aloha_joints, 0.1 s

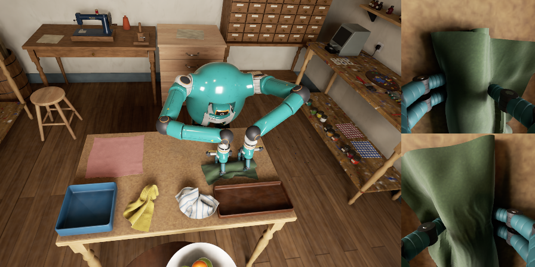R joints 104 47 -65 97 86 -95 -108, 514 -66 13, 0 0 -100, -100 0 0, 54, tips 0 -35 141, 12 35 143, -12 38 143. L joints 137 49 -112 101 -69 61 70, 499 65 14, 0 -2 -100, 100 0 0, 51, tips 0 34 140, 12 -35 142, -12 -35 143. Torso joints 372. Base. Camera 1262 -336 1000, -71 14 -69, 13 99 7
[2.393, 0.853, -1.951, 1.756, -1.199, 1.072, 1.215, 0.41, 0.000, 0.034, 0.140, 0.012, -0.035, 0.142, -0.012, -0.035, 0.143, 1.814, 0.814, -1.136, 1.685, 1.498, -1.654, -1.883, 0.43, 0.000, -0.035, 0.141, 0.012, 0.035, 0.143, -0.012, 0.038, 0.143, 0.372, 0.000, 0.000, 0.000]

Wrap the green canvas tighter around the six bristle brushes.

[2.390, 0.852, -1.952, 1.754, -1.199, 1.071, 1.214, 0.40, 0.000, 0.033, 0.140, 0.012, -0.035, 0.143, -0.012, -0.034, 0.142, 1.809, 0.811, -1.140, 1.680, 1.491, -1.648, -1.886, 0.40, 0.000, -0.033, 0.141, 0.012, 0.034, 0.142, -0.012, 0.035, 0.143, 0.371, 0.000, 0.000, 0.000]
